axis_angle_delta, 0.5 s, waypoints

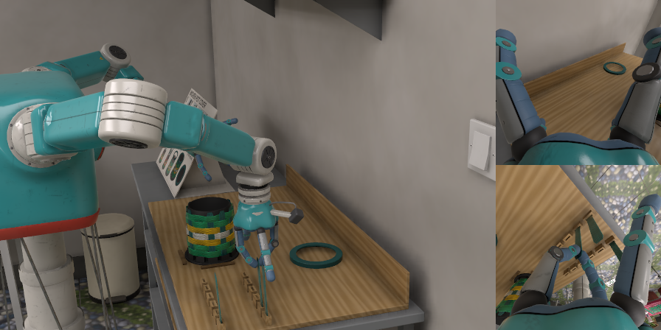R 386 -438 948, 1 0 -100, -100 10 -1, 0, tips 0 -6 123, 92 0 112, 0 6 124, -96 0 109. L 510 141 1012, 70 -70 -14, -43 -57 70, 126, tips 0 94 109, 92 0 111, 0 -94 110, -95 0 109. Base. Camera -1 -1533 1492, 31 91 -29, 94 -34 -4

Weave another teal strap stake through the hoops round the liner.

right position: -0.1 1.1 4.0; rotation: 0.46 0.18 -0.87 0.6; thumb: 0.0 0.6 -0.3; index: -0.5 0.0 0.4; middle: 0.0 -0.8 -0.5; ring: 0.9 0.0 0.8
left position: -0.1 0.0 0.0; rotation: 0.80 0.60 0.03 0.5; thumb: 0.0 -0.1 0.0; index: 0.2 0.0 -0.1; middle: 0.0 0.0 0.0; ring: 0.1 0.0 0.0
base: 0.0 0.0 0.0
